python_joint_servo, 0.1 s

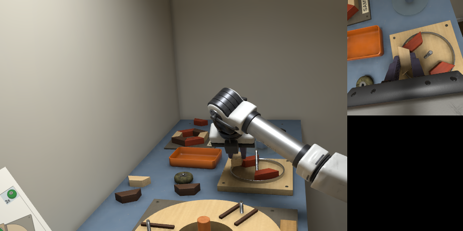R joints -94 73 67 105 68 96 55, 623 227 71, 21 -58 -79, -94 -34 0, 25. Torso joints 573. Camera 163 1063 467, 60 -75 -27, -79 -60 -9
arm.servo_j([-1.644, 1.267, 1.175, 1.840, 1.190, 1.683, 0.963])
arm.gripper.move(0.025)
torso.move(0.573)

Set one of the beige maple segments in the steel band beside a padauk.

arm.servo_j([-1.656, 1.250, 1.190, 1.852, 1.206, 1.677, 0.971])
arm.gripper.move(0.016)
